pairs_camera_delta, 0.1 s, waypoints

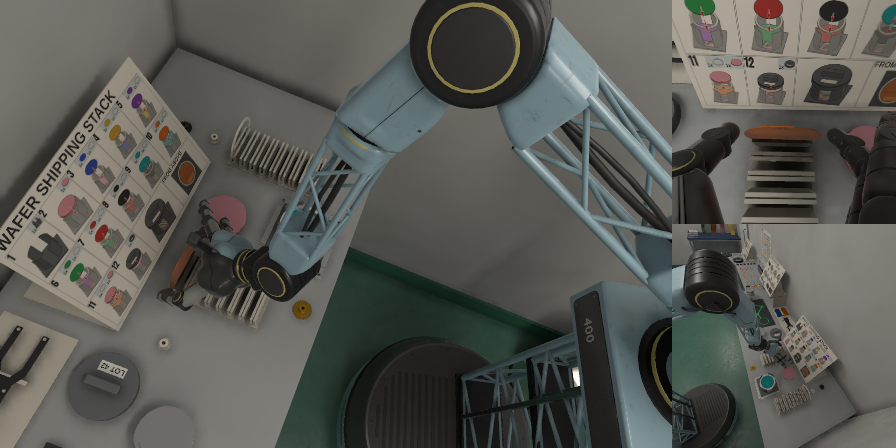R -293 78 961, -78 3 63, 34 -82 46, 112, tips 0 -69 175, 30 119 162, 0 66 178, -30 119 162. Camera 1008, 19 -43 -88

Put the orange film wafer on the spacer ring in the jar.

position x=+0 y=+2 z=+5 rotation rx=+0.2 ry=-0.1 rz=-0.1 grip=-1 thumb thumb_x=+0 thumb_y=+0 thumb_z=+0 index index_x=+0 index_y=+3 index_z=-3 middle middle_x=+0 middle_y=+0 middle_z=+0 ring ring_x=+0 ring_y=+6 ring_z=-6
